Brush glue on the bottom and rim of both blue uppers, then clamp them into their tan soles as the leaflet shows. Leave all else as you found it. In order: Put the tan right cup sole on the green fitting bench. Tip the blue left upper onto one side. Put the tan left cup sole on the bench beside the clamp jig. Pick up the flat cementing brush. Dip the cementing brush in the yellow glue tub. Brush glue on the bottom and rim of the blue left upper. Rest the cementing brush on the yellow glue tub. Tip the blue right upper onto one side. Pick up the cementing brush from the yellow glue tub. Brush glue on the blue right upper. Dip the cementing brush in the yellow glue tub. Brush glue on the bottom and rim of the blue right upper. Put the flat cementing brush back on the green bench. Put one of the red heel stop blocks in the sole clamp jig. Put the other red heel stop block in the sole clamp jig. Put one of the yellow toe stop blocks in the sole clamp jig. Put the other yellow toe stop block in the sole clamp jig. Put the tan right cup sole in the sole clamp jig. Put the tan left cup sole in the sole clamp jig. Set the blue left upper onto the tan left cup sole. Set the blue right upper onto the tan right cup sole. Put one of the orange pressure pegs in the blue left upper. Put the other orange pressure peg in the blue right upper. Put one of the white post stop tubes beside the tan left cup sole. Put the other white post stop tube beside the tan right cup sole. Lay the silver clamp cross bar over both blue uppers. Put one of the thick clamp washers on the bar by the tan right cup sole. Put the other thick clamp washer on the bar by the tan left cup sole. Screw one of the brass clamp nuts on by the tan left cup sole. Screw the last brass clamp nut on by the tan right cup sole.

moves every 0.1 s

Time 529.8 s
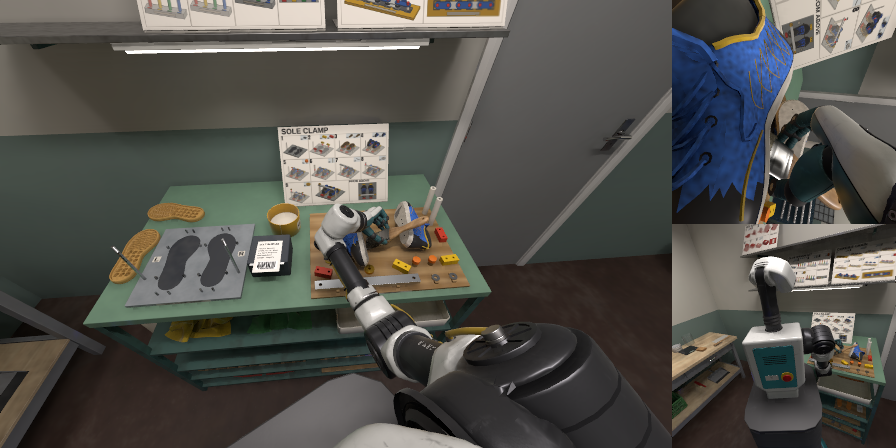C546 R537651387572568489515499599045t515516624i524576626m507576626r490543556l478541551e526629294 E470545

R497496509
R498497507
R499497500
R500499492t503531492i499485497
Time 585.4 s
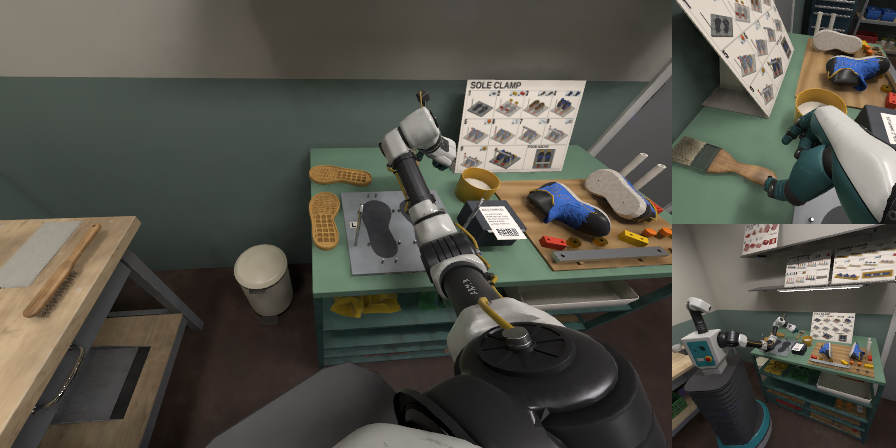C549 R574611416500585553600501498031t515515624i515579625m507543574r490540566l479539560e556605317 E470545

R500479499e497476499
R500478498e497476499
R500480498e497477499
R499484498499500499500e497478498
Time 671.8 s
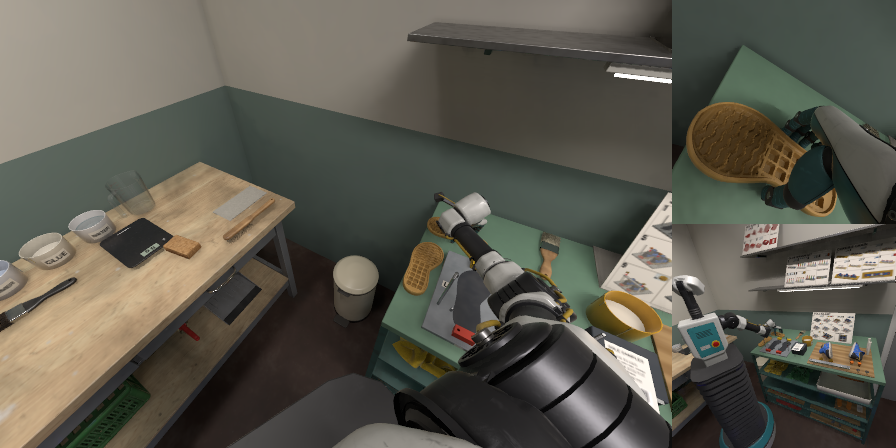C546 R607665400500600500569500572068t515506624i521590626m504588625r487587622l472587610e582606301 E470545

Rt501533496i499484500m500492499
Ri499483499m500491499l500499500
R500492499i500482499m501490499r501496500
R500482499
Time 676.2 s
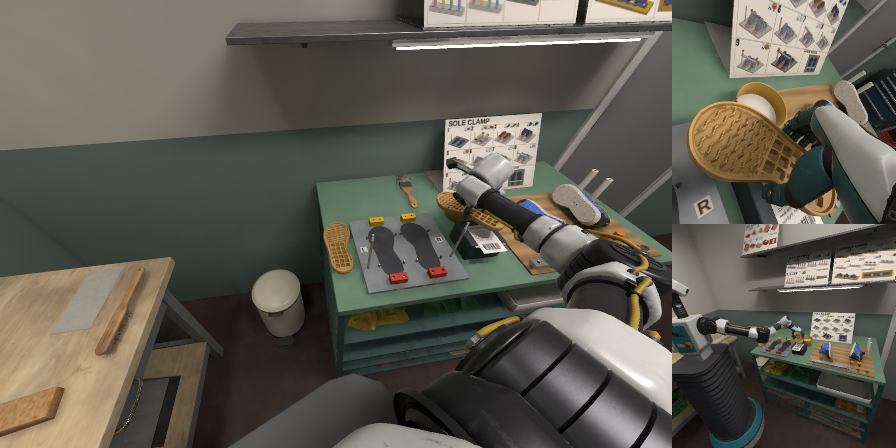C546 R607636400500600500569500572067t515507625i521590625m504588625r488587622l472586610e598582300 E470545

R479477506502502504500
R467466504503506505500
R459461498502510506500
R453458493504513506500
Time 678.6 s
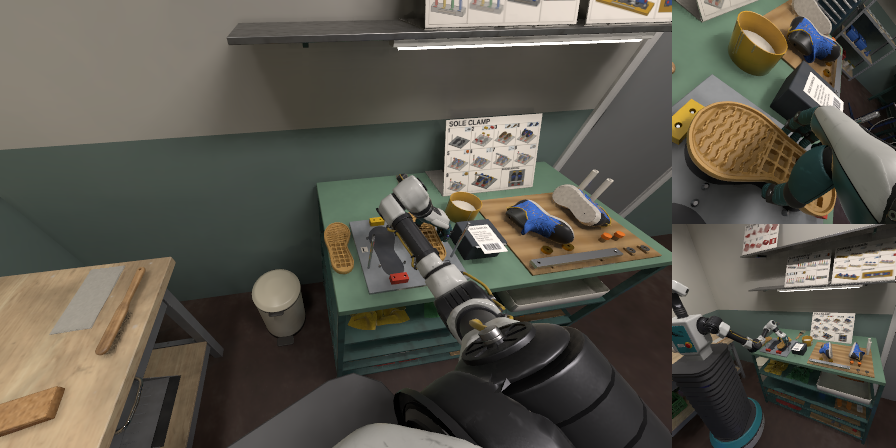C546 R572652387500600499599500516066t515508625i522590626m504588625r487587622l472586610e561617304 E470545

hold
hold
R500500499
R500502499
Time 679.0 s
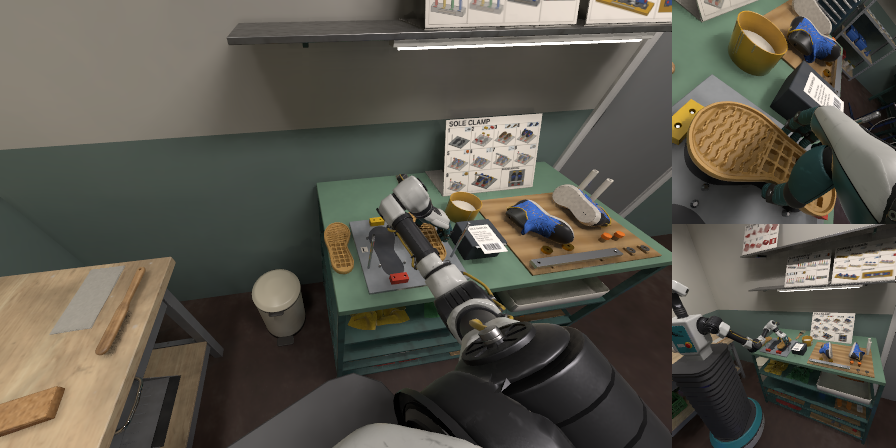C546 R572653387500600499599500516066t515508625i522590626m504588625r487587622l472586610e561617304 E470545

R499504498500499499500
R499504498
R500504498
R500503499501499500500
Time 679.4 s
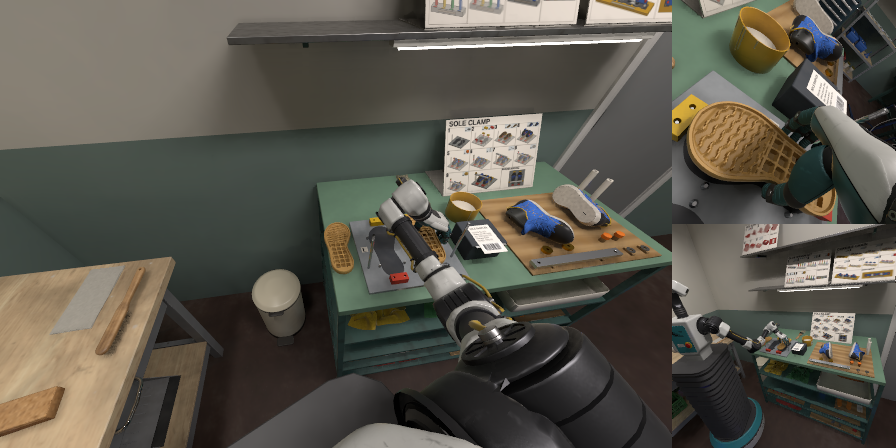C546 R572655387501600499599499517066t515508625i522590626m504588625r487587622l472586610e560618303 E470545

R499503499
R499503499
R499503499
R499503499
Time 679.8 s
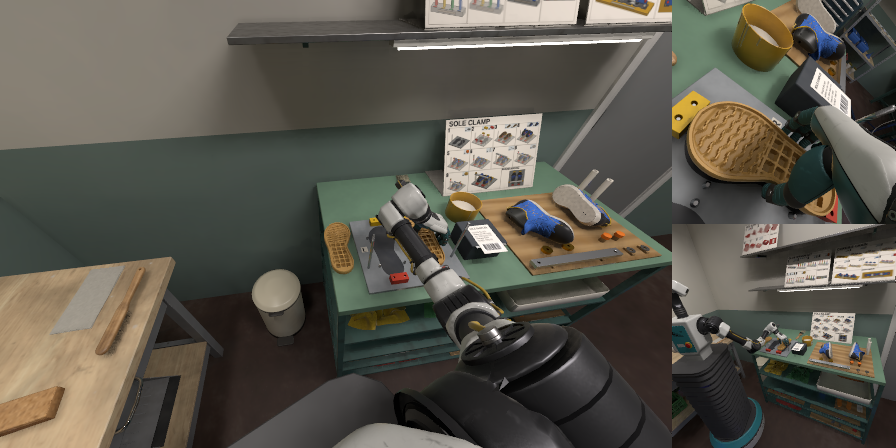C546 R572657387501600500598499518066t515508625i522590626m504588625r487587622l472586610e560619303 E470545

R500503499
R500504498i500483499
R500504498
R499503499
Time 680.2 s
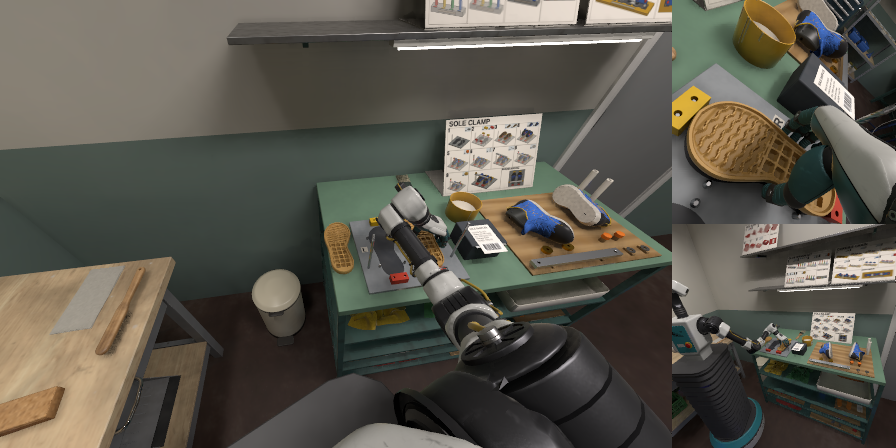C546 R572660387501600500598499518066t515507625i522590625m504588625r487587622l472586610e560619302 E470545

R499503499
R499503499
R500504499
R500503499
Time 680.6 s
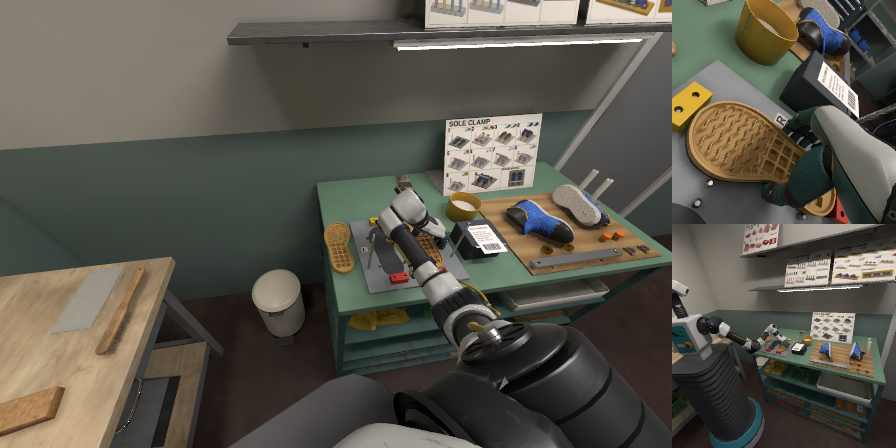C546 R572662387501600500598499518066t515507625i521590625m504588625r487587622l472586610e559620302 E470545

R500501499
hold
hold
Rt500525497i500486500m501493499r500497500
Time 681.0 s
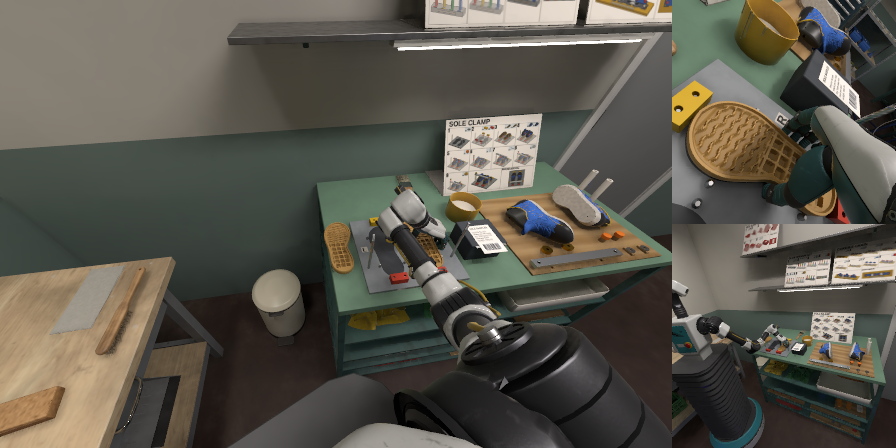C546 R572662387501600500598499518066t515507625i521590625m504588625r487587622l472586610e559620302 E470545

Rt500510500i500495501m500497500r500499500
Rt500499500i500501500m500501500r500501500l500501500
Rt500497500i500503500m499503500r500503500l500503500
Rt500496500i500505500m500505500r500505500
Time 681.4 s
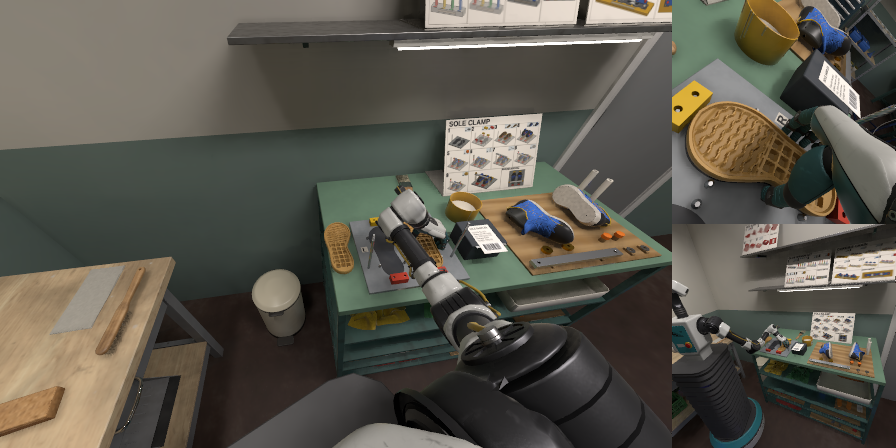C546 R572662387501600500598499518072t515504625i521592625m503590625r487589622l472588609e559620302 E470545

Rt500494500i500505500m500505500r500506500l500505499
R499498499i500501500m500502500r500504500l500506498
Rt500498500i500498500
hold
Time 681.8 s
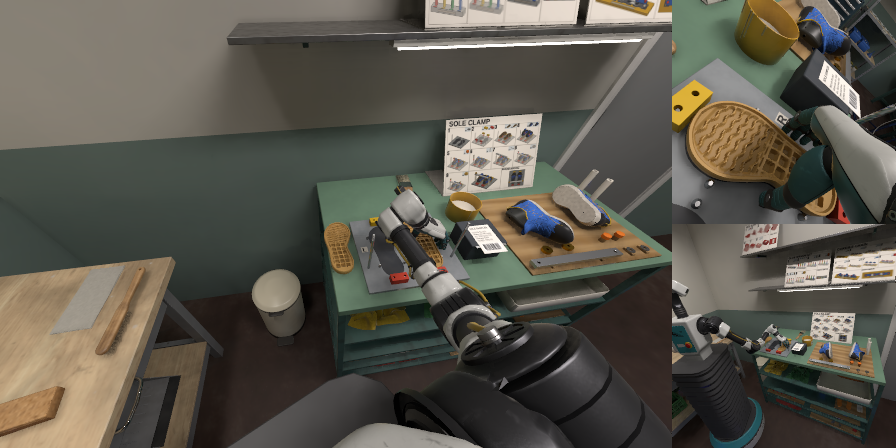C546 R572663387501600500598499518079t515499625i521594625m503593625r487594622l472594608e559620302 E470545

Rt500501500
R499497499m501500500r501500500
hold
R499496499
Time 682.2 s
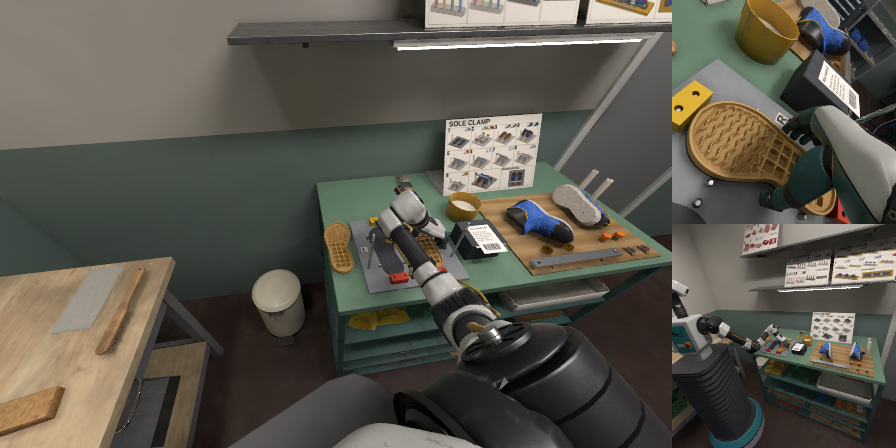C546 R572662387501600500598499518078t515500625i521594625m504593625r488594622l472594607e559620302 E470545

R498485500499499500500
R496472500498496501500
R488473502495488502500
R480483504491478503500
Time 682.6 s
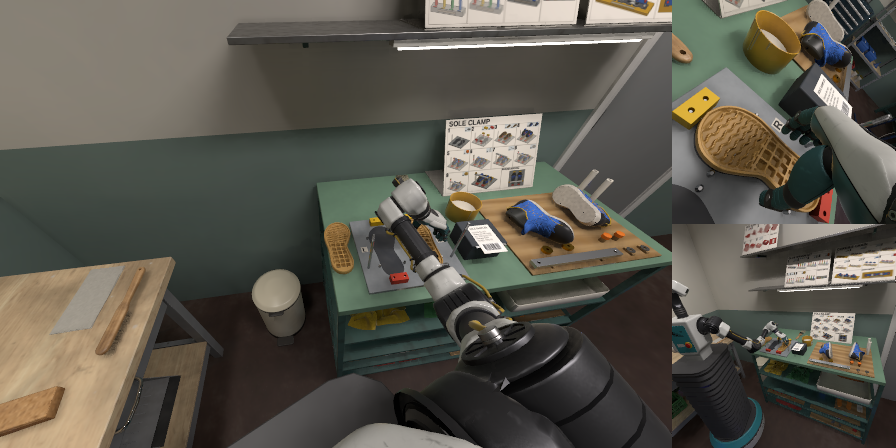C546 R569654388499600495596502529078t515500625i521594625m504593625r488594622l472594607e560618303 E470545

R472490506488470505500
R468491507486466506500
R466493506486463508500
R467494504488462509500
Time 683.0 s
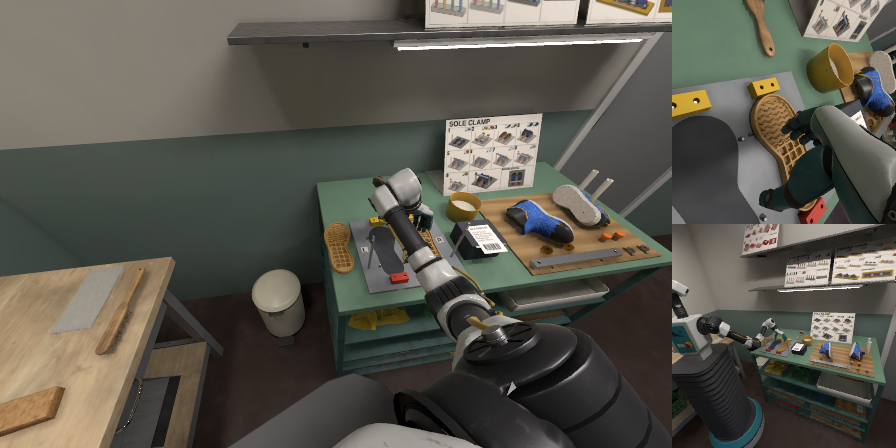C546 R556651390498597474569520569078t515500625i521594625m504593625r488594622l472595607e557617307 E470545

R468496501490462510500
R467497500490462511500
R467498498491462512500
R466498497493462514500
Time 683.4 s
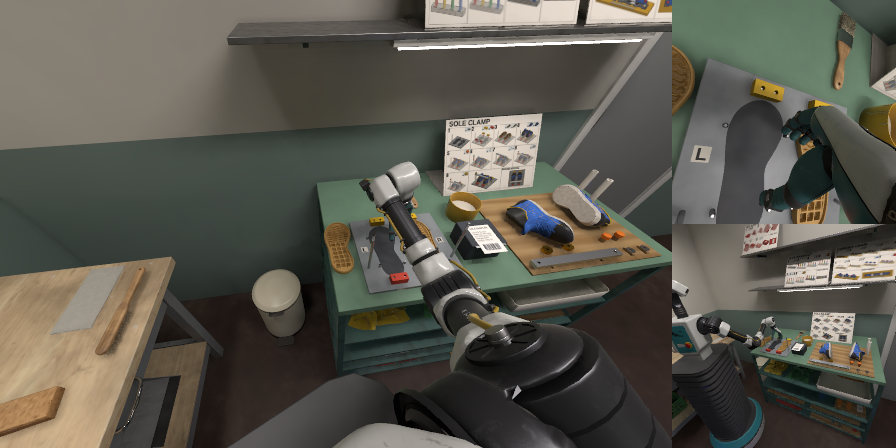C546 R542651389501592460518539590078t515500625i521594625m504593625r488594622l472595607e555616309 E470545

R466497496495462514500
R466495495497462514500
R466495495498462513500
R466494495500461513500
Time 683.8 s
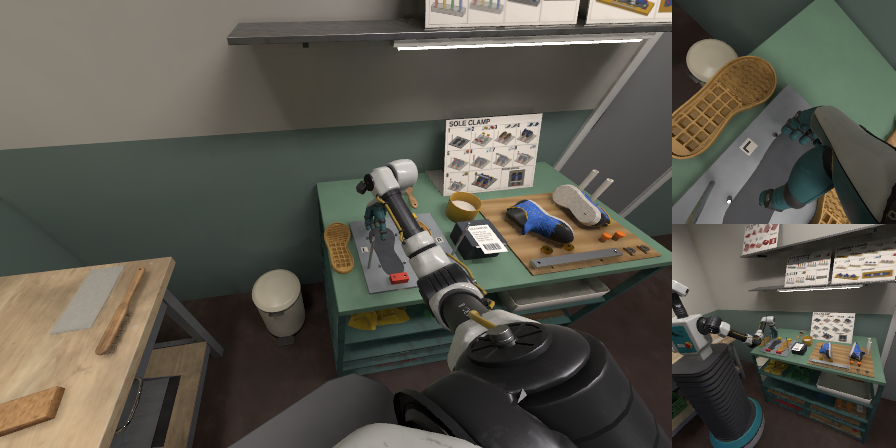C546 R528650388506590458461541582078t515500625i521594625m504593625r488594622l472595607e553614312 E470545

R466494494501461513500
R467494493503461512500
R468495493504461512500
R469495493504462512500
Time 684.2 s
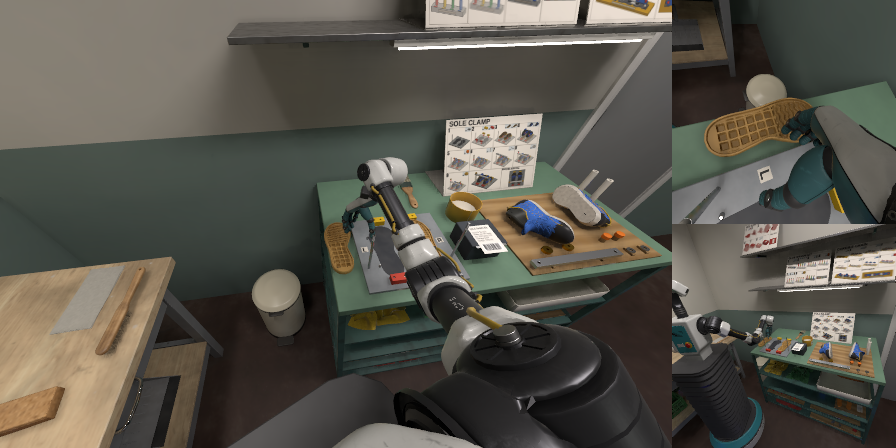C546 R515648386512594467417528548078t515500625i521594625m504593625r488594622l472595607e547612315 E470545

R471495493505463513500
R472495492505464513500
R474495492505467513500
R477495493505472512500
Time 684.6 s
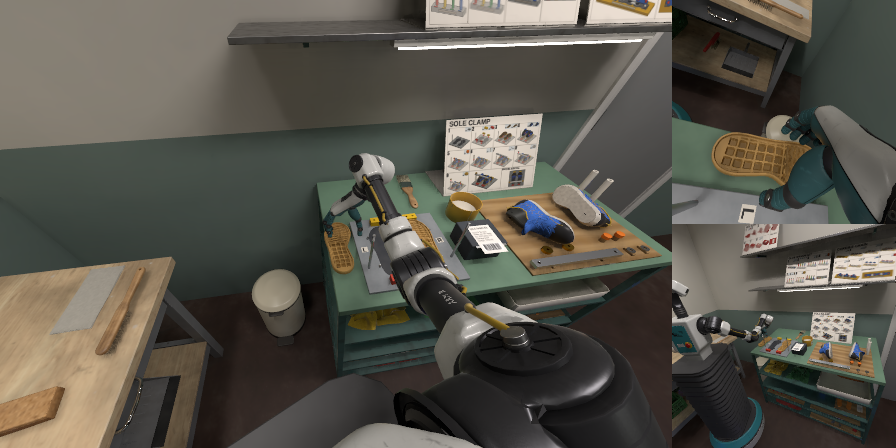C546 R504647384508597479400508502078t515500625i521594625m504593625r488594622l472595607e539609319 E470545

R484496494504480509500
R489497495503486507500
R494498496501493504500
R498498498
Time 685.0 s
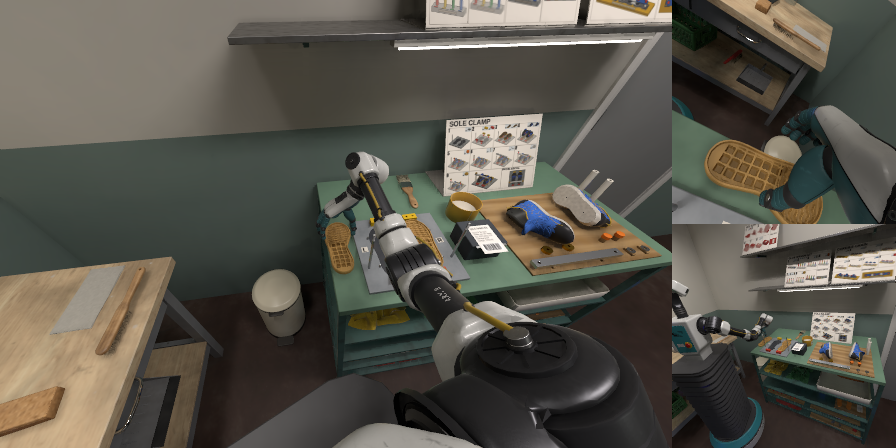C546 R499647383503598483401500485078t515500625i521594625m504593625r488594622l472595607e536608321 E470545

R500498499500500500500
hold
hold
R500511499t500498500i500501500m500502500r500502500l500502499
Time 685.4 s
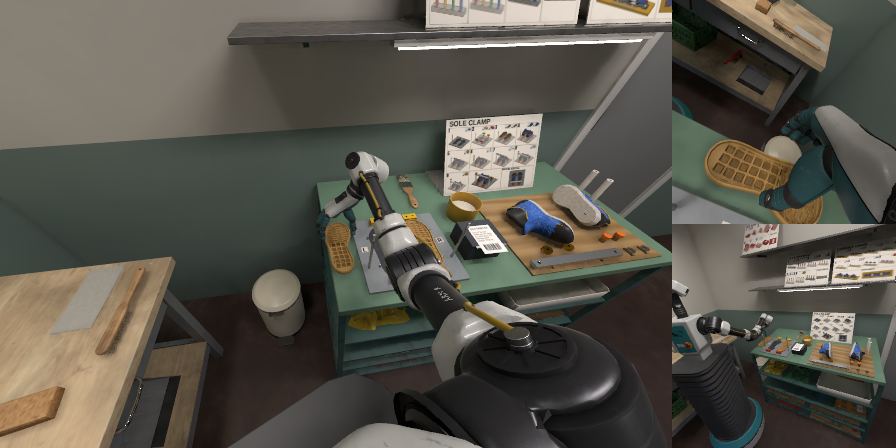C546 R500647383503598483401500485078t515500625i521594625m504593625r488594622l472595607e536608321 E470545

R501524499
R501532498
R501531499
R500528499
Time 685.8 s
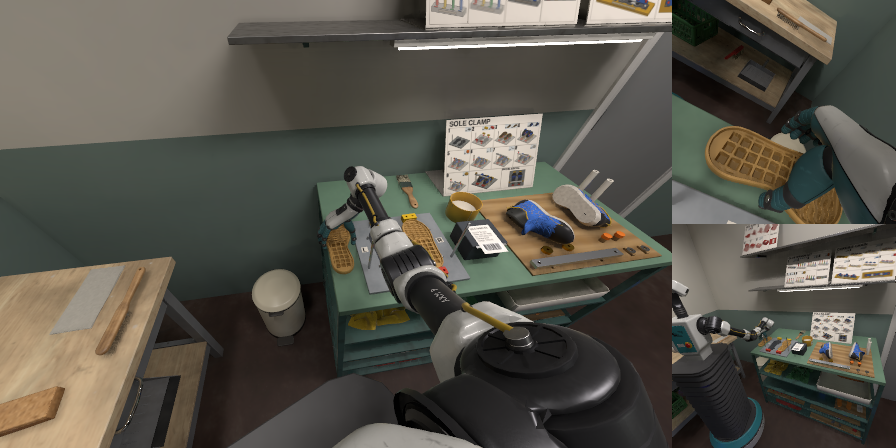C546 R500660383503598482401500485081t515498625i521594626m504595625r488595622l472594607e534608320 E470545

R499523498
R499512498
R500503498
hold
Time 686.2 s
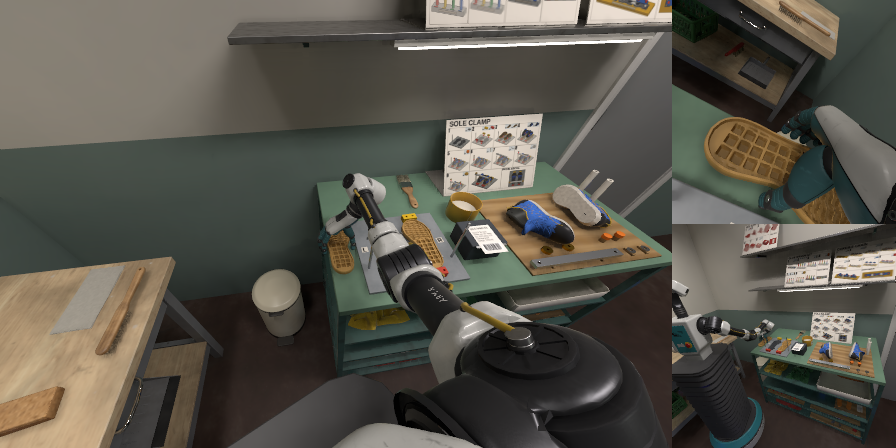C546 R500665383503598483401500485082t515498625i521594626m504595625r488595622l472594607e532608320 E470545

hold
Rt500504500i500495500m500495500r500496500l500494502
hold
Rt500504500m500495500r500496500l500494501
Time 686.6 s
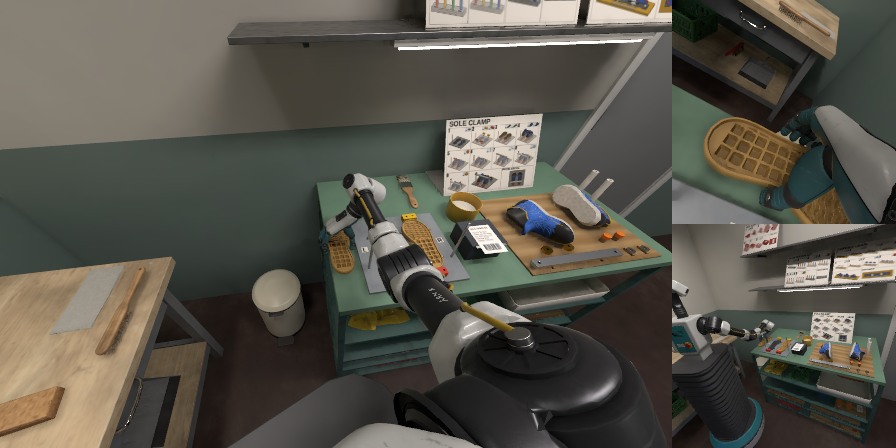C546 R500665383503598483401500485074t515502625i521590625m504591625r488592622l473587610e532608320 E470545

Rt500504500i500495500m500495500r500496500l500502499
Rt500499500m500495500r500496500l499504499
Ri500495500m500495500r500496500
Ri500495500m500495500r500496500
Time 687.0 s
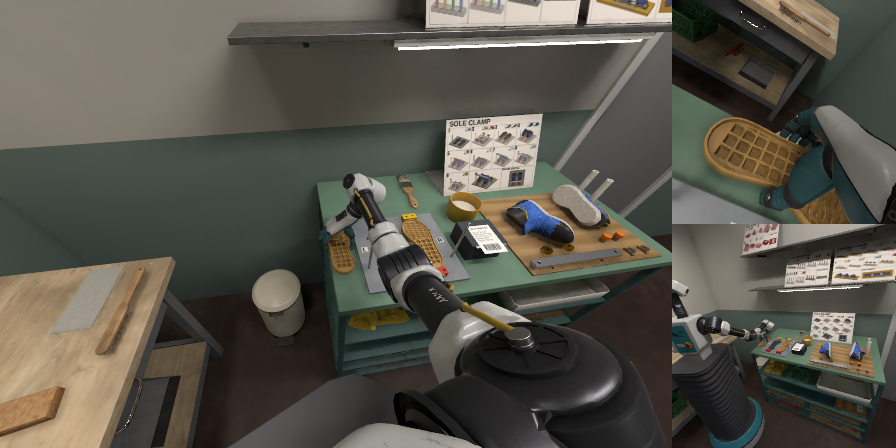C546 R500665383503598483401500485069t515501625i521585625m504585625r488588622l473590609e532608320 E470545

Ri500495500m499500500r500495500
Ri500495500
Ri500495500r499500500
Rt500512501m500496500r500499500
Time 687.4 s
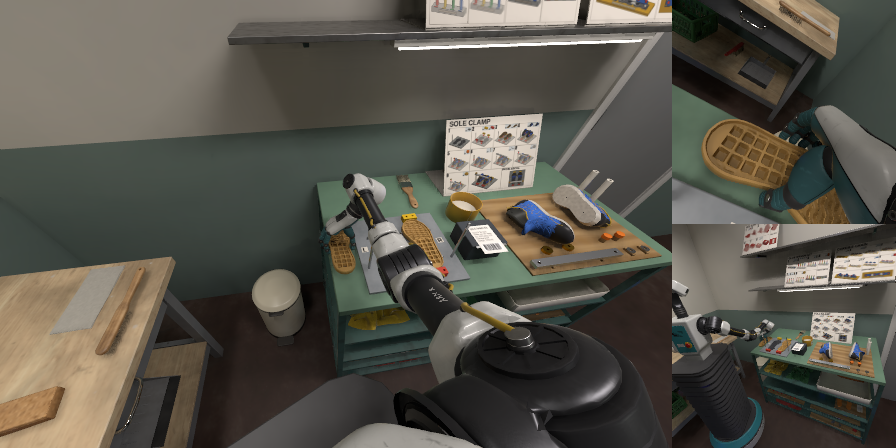C546 R500665383503598483401500485069t515500624i521581626m504586625r487585622l472591609e532608320 E470545

Rt501524500i499491499m501492499r500498500l500499500
Rt501534497i499486498m501490498r500496499
Rt501532497l500498501
Ri500483497m500491498l500498501
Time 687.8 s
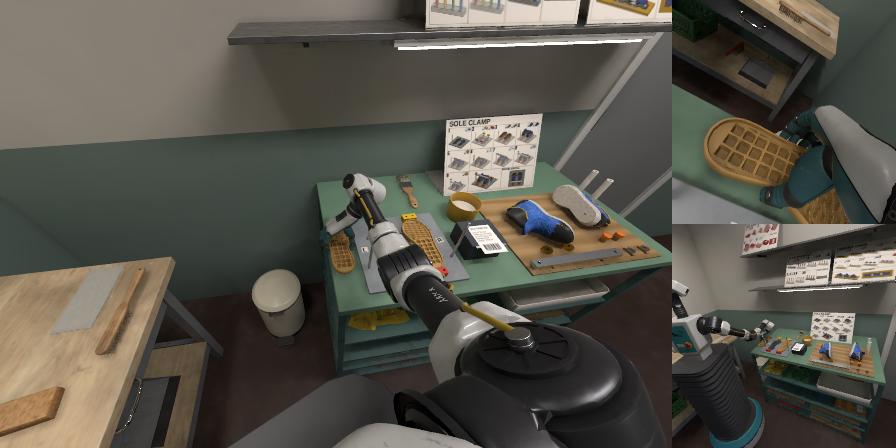C546 R500666383503598483401500485063t516504625i521581626m504583625r487585621l472589609e532608320 E470545

Rr500495500
Rl500499500
Rt500531497m500491499l500501500
hold
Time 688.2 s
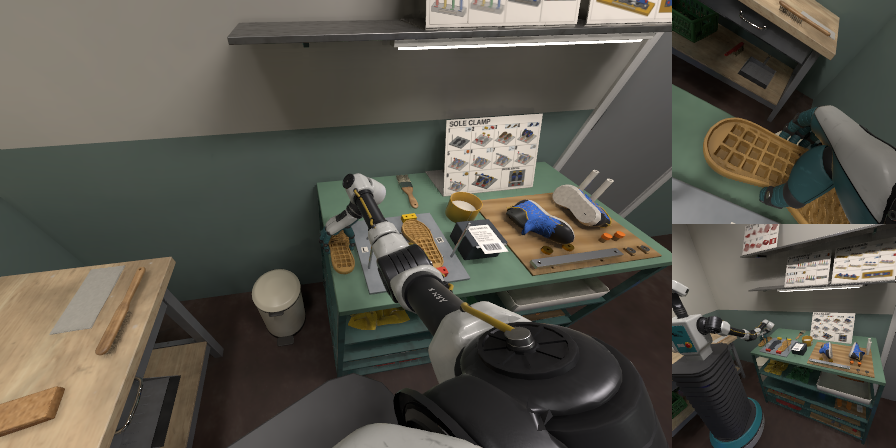C546 R500665383503598483401500485063t516504625i521581625m504583625r487585622l473587610e532608320 E470545

hold
R500485499
R501469499499501500500
R506454502496504501500
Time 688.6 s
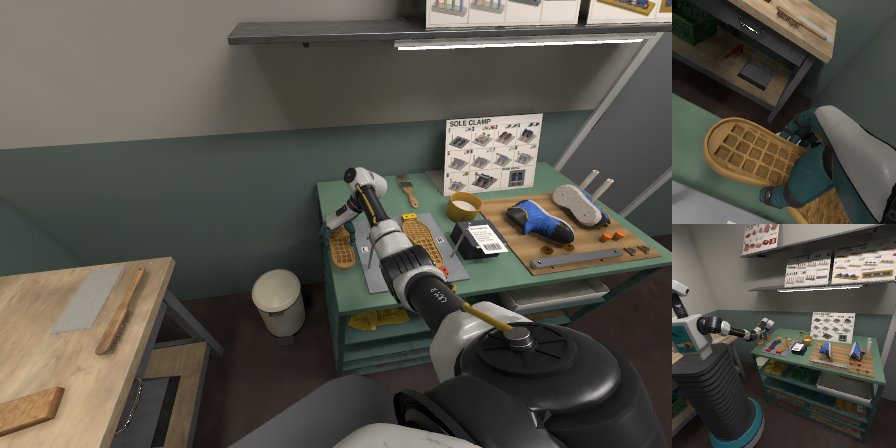C546 R500658383502598482401500486063t516504625i521581625m504583625r487585622l473588610e534608320 E470545

R513445504493508502500
R520438506492511502500
R526438505492512501500
R532438502495512500500
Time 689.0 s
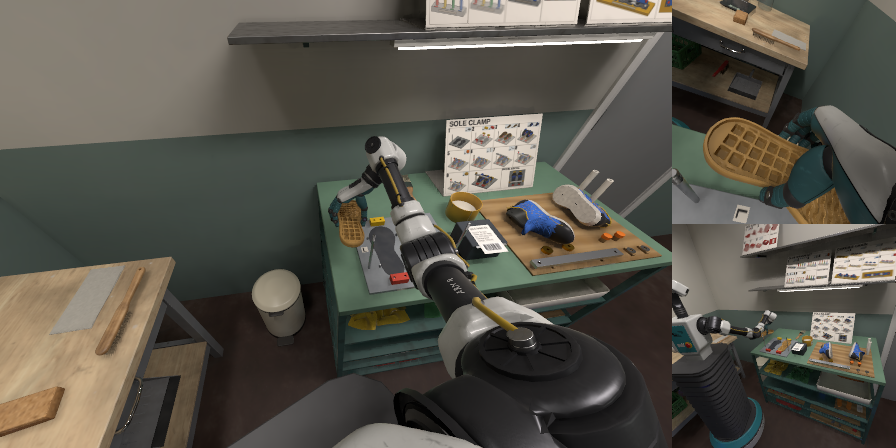C546 R509633385497596472400497502063t516504625i521581625m504583625r487585622l473588610e543602324 E470545

R537444499499510499500t499531497r501495500
R546464497504503498500
R552487498506497497500
R547518497506491498500
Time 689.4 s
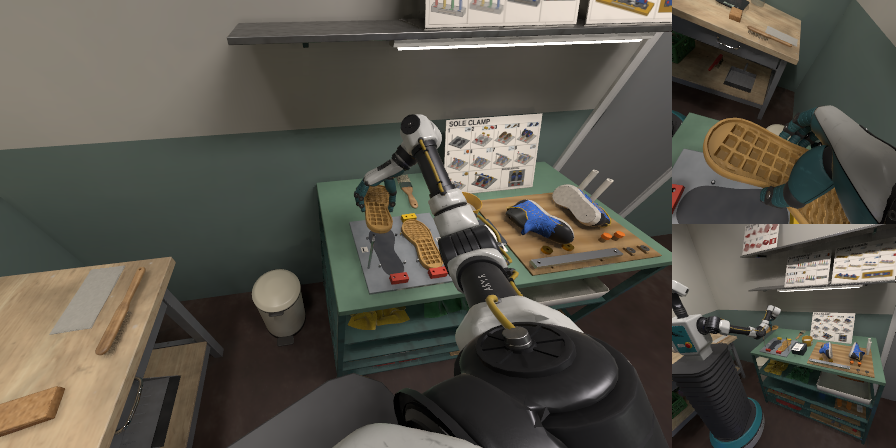C546 R529622386499597478400500504063t515504625i521581625m504583625r488585622l473588610e561597323 E470545

R535542494504488500500
R522556488503487500500
R514556483503488499500
R507548483502491499500
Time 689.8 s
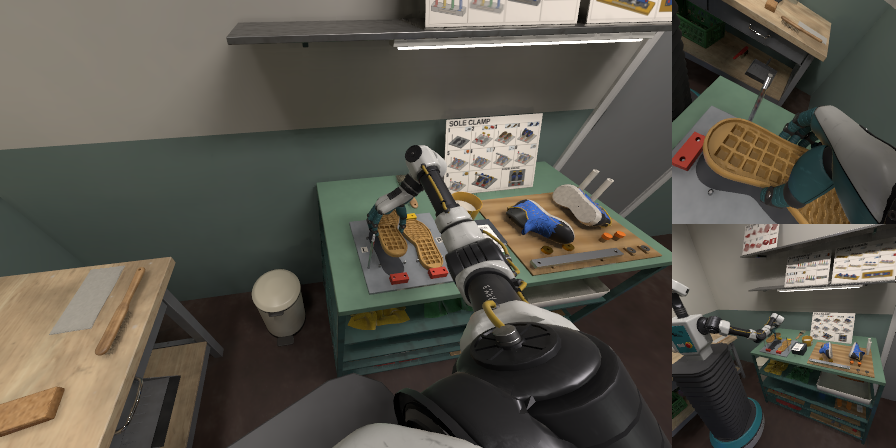C546 R538645381503598482401500487063t515504625i521581625m504583625r488585622l473588610e565601318 E470545

R504535488501495500500
R502517494501498500500
hold
R499498499
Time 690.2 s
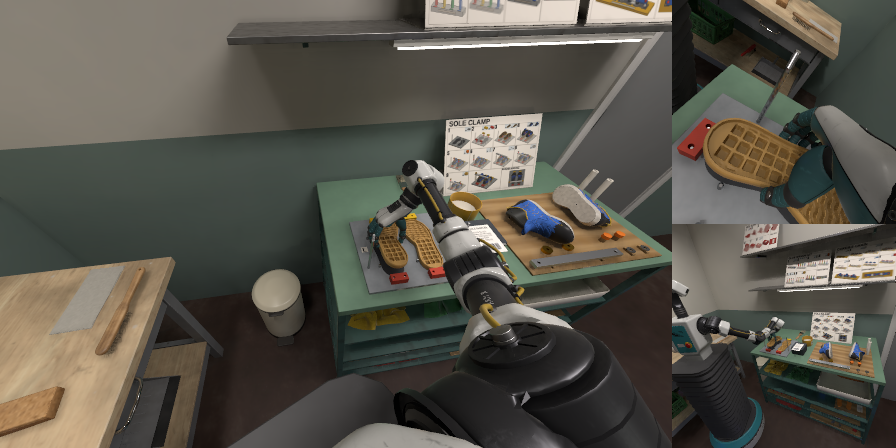C546 R539652379503598483401500484063t515504625i521581625m504583625r488585622l473588610e564604316 E470545

hold
hold
hold
R499500498502499501500
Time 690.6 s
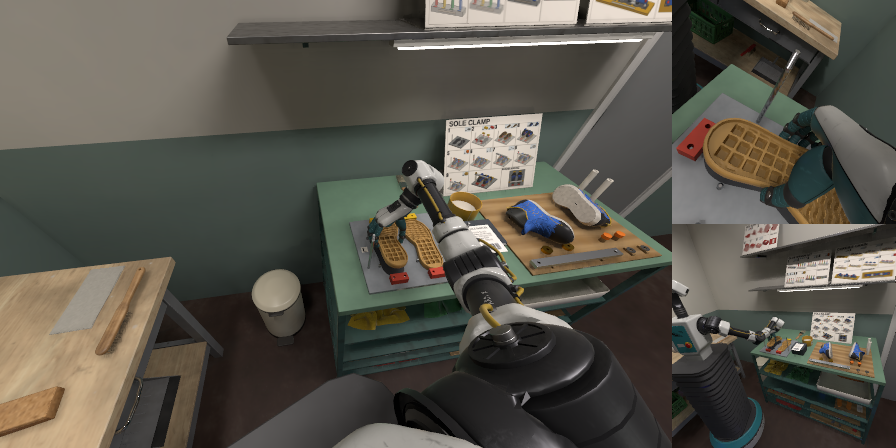C546 R539653379503598483401500484063t515504625i521581625m504583625r488585622l473588610e564604316 E470545

R499502497504499502500
R500505497503499502500
R501505498502499501500
R500503498
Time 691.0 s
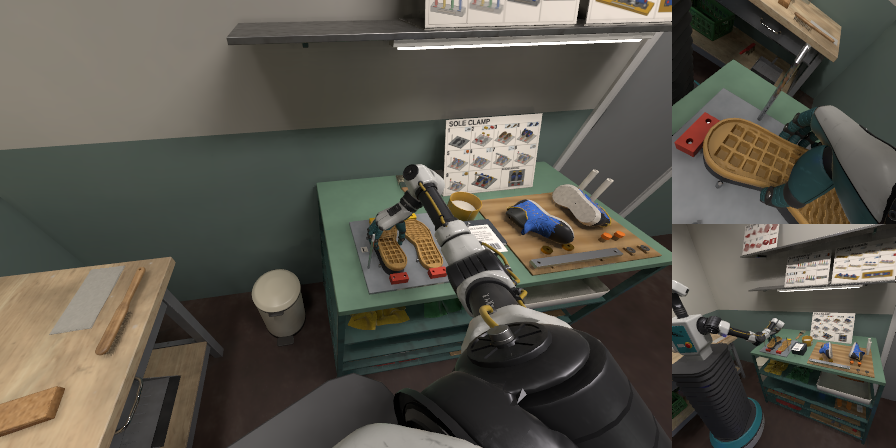C546 R539655379501599487402499482063t515504625i521581625m504583625r488585622l473588610e565605314 E470545

hold
hold
hold
hold
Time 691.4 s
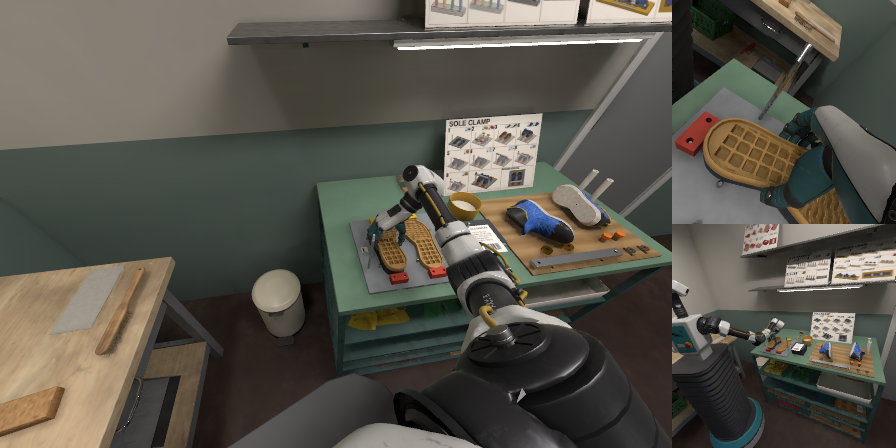C546 R539656379501599487402499482063t515504625i521581625m504583625r488585622l473588610e566605314 E470545

hold
R499500499
R499502499
R499504499
